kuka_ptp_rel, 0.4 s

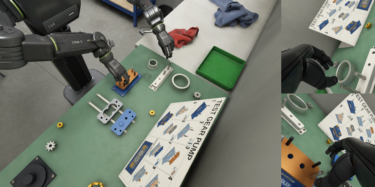R joints 106 19 -122 114 47 -71 108, 514 -29 97, 12 -7 -99, 99 2 12, 58, tips 13 4 104, 20 75 105, 5 75 105, -9 34 55, -18 33 50. L joints 48 51 -47 105 41 -48 14, 622 211 138, 44 2 -90, -78 50 -37, 22, tips 13 -22 104, 20 -57 105, 6 -57 105, -8 -34 55, -18 -33 50. Torso joints 727. Base. Camera 807 -302 690, -25 40 -88, 80 60 4

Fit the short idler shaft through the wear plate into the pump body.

R: PTP_REL {A1 6.33, A2 20.08, A3 -9.37, A4 12.31, A5 -22.76, A6 4.26, A7 -9.49}
R: GRIP(44.3)
R: SET_thumb({thumb_x 0.1, thumb_y 4.3, thumb_z 0.0})
R: SET_index({index_x 0.0, index_y -2.6, index_z 0.0})
R: SET_middle({middle_x 0.0, middle_y -3.1, middle_z 0.0})
L: PTP_REL {A1 8.41, A2 -10.33, A3 -3.96, A4 -20.74, A5 14.62, A6 -10.96, A7 -9.65}
L: GRIP(22.0)
